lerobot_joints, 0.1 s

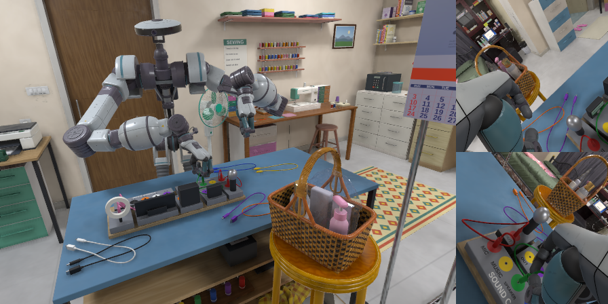R joints 74 24 -78 114 31 -76 44, 590 135 80, 8 -8 -99, 77 64 1, 0, tips 24 49 133, 28 69 135, 9 55 82. L joints 54 59 -25 124 51 -88 41, 638 328 265, 1 0 -100, -100 0 -1, 9, tips 24 -37 133, 26 -79 136, 8 -54 92. Torso joints 519. Base. Camera 1617 83 576, -92 16 -35, 19 98 -4
{"right_j1.pos": 74.3, "right_j2.pos": 23.7, "right_j3.pos": -78.4, "right_j4.pos": 113.8, "right_j5.pos": 30.7, "right_j6.pos": -76.0, "right_j7.pos": 44.1, "right_grip.pos": 0, "right_thumb_x.pos": 23.6, "right_thumb_y.pos": 48.6, "right_thumb_z.pos": 133.4, "right_index_x.pos": 27.7, "right_index_y.pos": 69.0, "right_index_z.pos": 135.3, "right_middle_x.pos": 8.7, "right_middle_y.pos": 54.7, "right_middle_z.pos": 82.2, "left_j1.pos": 53.7, "left_j2.pos": 59.5, "left_j3.pos": -24.7, "left_j4.pos": 123.8, "left_j5.pos": 50.6, "left_j6.pos": -88.4, "left_j7.pos": 41.1, "left_grip.pos": 8, "left_thumb_x.pos": 24.0, "left_thumb_y.pos": -37.0, "left_thumb_z.pos": 133.4, "left_index_x.pos": 26.1, "left_index_y.pos": -78.9, "left_index_z.pos": 135.7, "left_middle_x.pos": 8.5, "left_middle_y.pos": -54.1, "left_middle_z.pos": 92.4, "t1.pos": 518.6, "forward.pos": 0.0, "left.pos": 0.0, "turn_left.pos": 0.0}

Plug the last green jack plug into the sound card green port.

{"right_j1.pos": 73.9, "right_j2.pos": 23.7, "right_j3.pos": -78.6, "right_j4.pos": 113.5, "right_j5.pos": 30.3, "right_j6.pos": -75.6, "right_j7.pos": 44.0, "right_grip.pos": 0, "right_thumb_x.pos": 24.5, "right_thumb_y.pos": 52.7, "right_thumb_z.pos": 131.9, "right_index_x.pos": 28.3, "right_index_y.pos": 65.7, "right_index_z.pos": 133.7, "right_middle_x.pos": 8.7, "right_middle_y.pos": 54.7, "right_middle_z.pos": 82.3, "left_j1.pos": 53.7, "left_j2.pos": 59.4, "left_j3.pos": -24.7, "left_j4.pos": 123.8, "left_j5.pos": 50.6, "left_j6.pos": -88.4, "left_j7.pos": 41.1, "left_grip.pos": 8, "left_thumb_x.pos": 24.0, "left_thumb_y.pos": -37.1, "left_thumb_z.pos": 133.4, "left_index_x.pos": 26.1, "left_index_y.pos": -78.9, "left_index_z.pos": 135.6, "left_middle_x.pos": 8.5, "left_middle_y.pos": -54.1, "left_middle_z.pos": 92.3, "t1.pos": 518.5, "forward.pos": 0.0, "left.pos": 0.1, "turn_left.pos": 0.0}
